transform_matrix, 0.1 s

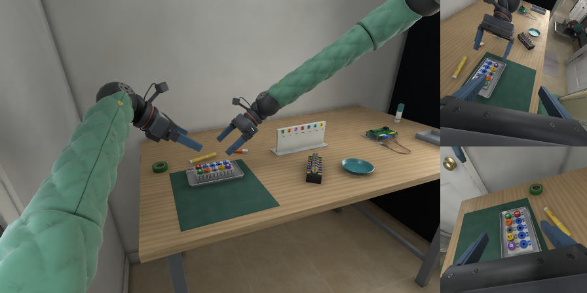R 635 -561 119, 57 54 -62, 69 -73 0, 110. L 645 -376 215, -45 -62 -64, -81 58 0, 110. Camera 269 109 470, 45 -78 -42, -88 -47 -6
right matrix: 0.447 0.685 0.575 0.635 0.424 -0.728 0.538 -0.561 0.787 0.003 -0.616 0.119; gripper: 0.110
left matrix: -0.372 -0.811 -0.451 0.645 -0.523 0.584 -0.620 -0.376 0.767 0.005 -0.642 0.215; gripper: 0.110

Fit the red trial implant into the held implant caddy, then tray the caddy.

right matrix: 0.445 0.688 0.573 0.626 0.423 -0.726 0.542 -0.570 0.789 0.001 -0.614 0.142
left matrix: -0.372 -0.812 -0.451 0.645 -0.523 0.584 -0.620 -0.376 0.767 0.005 -0.642 0.215
